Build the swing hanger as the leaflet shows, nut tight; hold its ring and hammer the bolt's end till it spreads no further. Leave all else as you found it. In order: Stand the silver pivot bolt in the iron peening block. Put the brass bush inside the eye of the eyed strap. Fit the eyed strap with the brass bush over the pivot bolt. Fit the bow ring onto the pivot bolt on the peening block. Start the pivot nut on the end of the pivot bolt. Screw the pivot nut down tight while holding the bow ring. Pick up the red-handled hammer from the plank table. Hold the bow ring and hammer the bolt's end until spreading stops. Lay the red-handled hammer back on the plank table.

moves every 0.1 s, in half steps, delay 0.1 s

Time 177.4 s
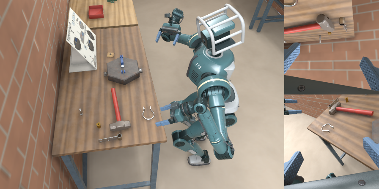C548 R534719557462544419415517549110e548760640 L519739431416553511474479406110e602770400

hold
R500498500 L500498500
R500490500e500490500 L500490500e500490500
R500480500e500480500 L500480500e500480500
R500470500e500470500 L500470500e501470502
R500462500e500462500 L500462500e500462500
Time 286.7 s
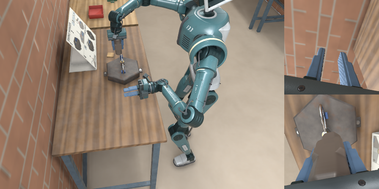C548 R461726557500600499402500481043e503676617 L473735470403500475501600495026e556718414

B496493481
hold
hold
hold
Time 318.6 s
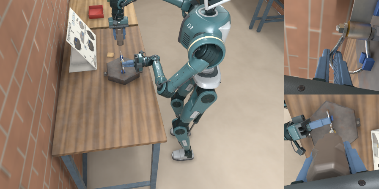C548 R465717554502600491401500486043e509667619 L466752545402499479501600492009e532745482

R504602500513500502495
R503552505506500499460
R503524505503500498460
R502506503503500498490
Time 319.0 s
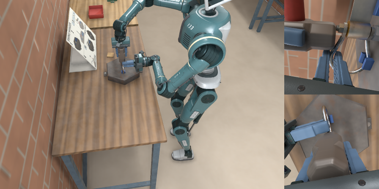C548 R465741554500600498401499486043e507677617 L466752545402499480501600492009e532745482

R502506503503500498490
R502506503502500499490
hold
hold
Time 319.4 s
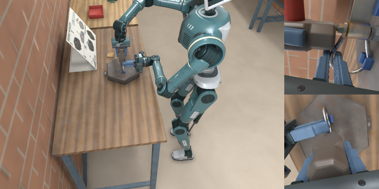C548 R465741554499600498401499486043e507676617 L466752545402499480501600492009e532745482

hold
hold
R501464502
R499410503501500497500
R493326500490500499500
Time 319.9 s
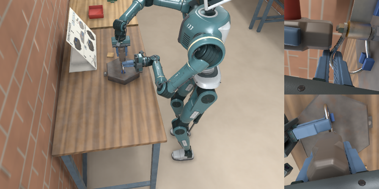C548 R466737555501600499401500486043e507676617 L465752545402499479501600492009e532745482

R496270500483500499500
R498252501486500500500
R500270500
R501334497500500500500
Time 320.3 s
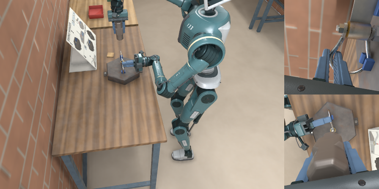C548 R465697555502599490401500486043e510659618 L465752545402499479501600491009e532745482

R502412499
R501500502e502496503
R501580502e491534531
R498690501e482584551
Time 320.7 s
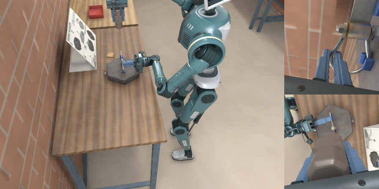C548 R465681555502599490401500486043e513650612 L466752545402499480501600492009e532745482

R502774499500500500510e477620547
R507766500509500499503
R509696499520500502496
R505618497515498502500
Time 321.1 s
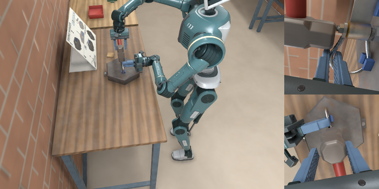C548 R465732555501600494401500486045e508671620 L466752545402499480501600491009e532744482

R502548499507498500490
R502518503502500499460
R502516503502500499490
R502516503503500498490
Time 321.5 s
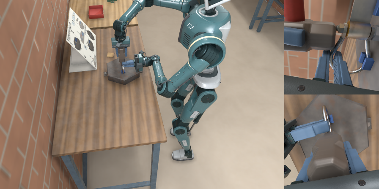C548 R465741554499600498401499486043e507677617 L466752545402499480501600492009e532744482

R502516503503500498490
hold
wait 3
R502474503
R500420504501500497500
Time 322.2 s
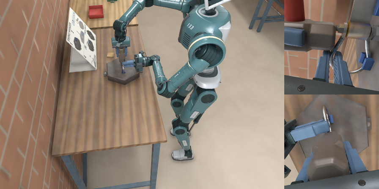C548 R465741554500600499401499486043e507677617 L466752545402499480501600492009e532744482

R493332500490502499500
R496268500483502499500
R497242502486500500500
R498260501e526392458
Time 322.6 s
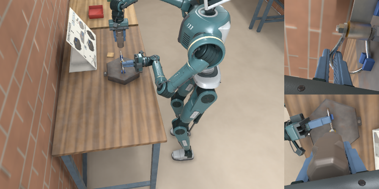C548 R465705555502600491401501486043e509664619 L465752545402499479501600491009e532744482

R502330496e521420454
R503412498e513458471
R500502500e501500502
R500580500e490538530
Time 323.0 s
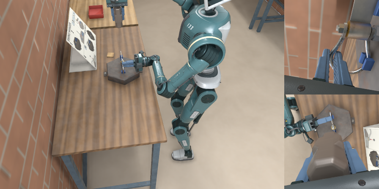C548 R465676555502599490401500486043e513648611 L466752545402499480501600492009e532745482

R500688500e481586549
R503774501502500499510e479618546
R507768500510500501503
R506688499518500503495
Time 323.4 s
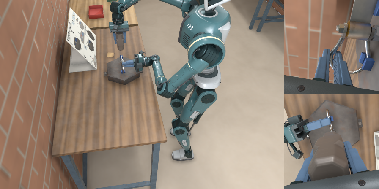C548 R465715555502599490401500486044e509666620 L466752545402499479501600492009e532745482

R506618499514498500493
R506558501508498497460
R502526503503500498460
R504510502501500497460
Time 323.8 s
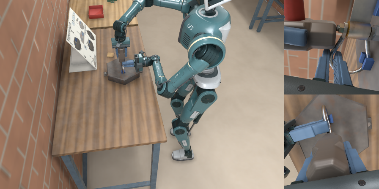C548 R465741554499600499401499486043e507677617 L466752545402499480501600492009e532745482

hold
R502510503
hold
hold
R502468503
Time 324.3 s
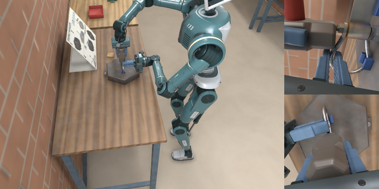C548 R465741554499600498401499486043e507677617 L466752545402499480501600492009e532745482

R501416502
R494332499488502500500
R496264498478502499500
R497246502485500498500
